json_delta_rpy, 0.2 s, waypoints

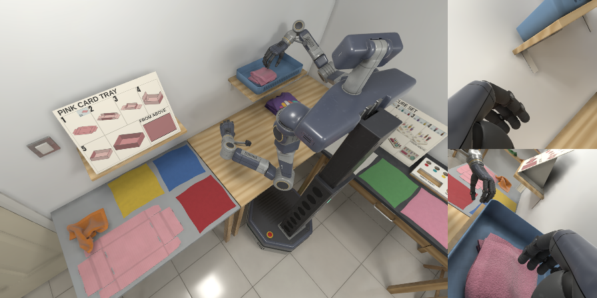R 572 -169 426, 1 24 -97, 2 97 24, 60, tips 15 10 124, 21 84 125, 4 84 125, -12 85 122, -28 87 110. L 416 231 243, 42 -41 -81, -73 38 -57, 34, tips 15 -22 124, 21 -72 125, 4 -71 125, -13 -72 121, -28 -74 109. Base. Camera -237 753 1225, 47 -34 -81, -56 -83 2

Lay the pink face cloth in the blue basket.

{"right": {"position": {"x": 7.0, "y": 2.7, "z": -17.8}, "rotation": {"roll": -1.0, "pitch": -0.1, "yaw": 0.6}, "grip": 0.72, "thumb": {"thumb_x": 0.1, "thumb_y": -5.1, "thumb_z": 0.0}, "index": {"index_x": 0.0, "index_y": 4.6, "index_z": 0.0}, "middle": {"middle_x": 0.0, "middle_y": 4.9, "middle_z": 0.0}, "ring": {"ring_x": 0.0, "ring_y": 4.6, "ring_z": 0.0}, "little": {"little_x": 1.0, "little_y": 3.0, "little_z": -1.0}}, "left": {"position": {"x": 0.0, "y": -0.1, "z": -0.1}, "thumb": {"thumb_x": 0.2, "thumb_y": -0.3, "thumb_z": 0.0}, "index": {"index_x": -0.1, "index_y": 0.8, "index_z": 0.0}, "middle": {"middle_x": 0.0, "middle_y": -0.1, "middle_z": 0.0}, "ring": {"ring_x": 0.0, "ring_y": -0.1, "ring_z": 0.0}, "little": {"little_x": 0.1, "little_y": 0.6, "little_z": 0.0}}}
